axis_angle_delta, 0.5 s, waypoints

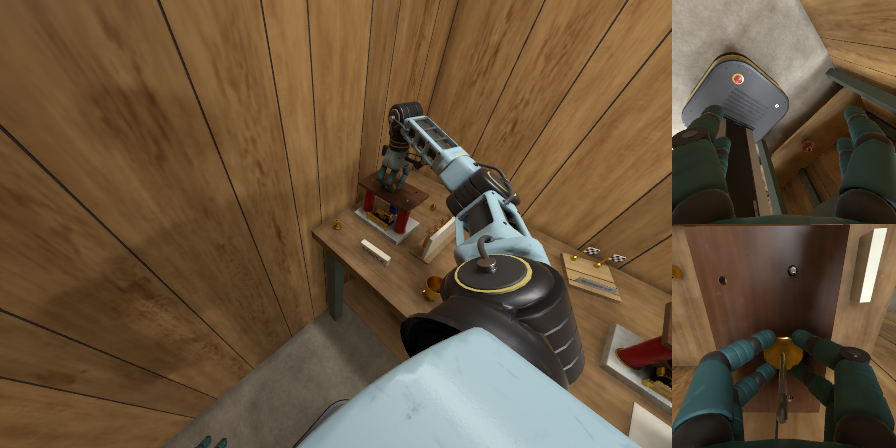R 451 -607 935, 0 0 -100, 0 100 0, 14, tips 19 -16 130, 19 15 130, -19 14 130, -19 -15 130. L 239 171 709, 11 -37 -92, 67 -65 34, 112, tips 19 66 131, 19 -66 131, -19 -66 131, -19 66 131. Base. Head -42 45. Camera 112 -57 1374, 53 -47 -71, -67 -74 0

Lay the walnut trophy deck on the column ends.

right position: 0.0 0.1 -0.5; rotation: -0.46 0.52 0.72 0.1; gripper: 0.0; thumb: -0.1 1.7 -0.7; index: 0.3 -2.7 -1.4; middle: 0.3 -2.7 -1.5; ring: 0.3 2.7 -1.5
left position: 0.0 0.0 0.0
base: 0.0 0.0 0.0
